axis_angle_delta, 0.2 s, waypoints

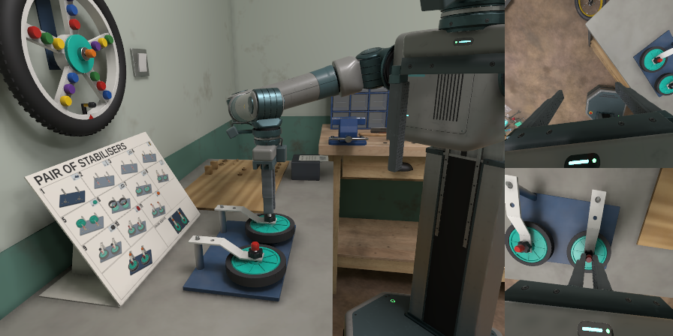R 548 -142 95, 0 0 -100, -70 -72 0, 16. L 563 300 304, 0 0 -100, 26 -97 0, 128. Base. Camera 978 519 442, -48 -83 -29, -86 51 -4

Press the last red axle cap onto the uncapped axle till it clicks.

right position: 0.0 -0.1 -0.6; rotation: 0.91 -0.39 0.12 0.1; gripper: 0.0
left position: 0.0 0.0 0.0; rotation: 0.99 -0.17 0.02 0.1
base: 0.0 0.0 0.0
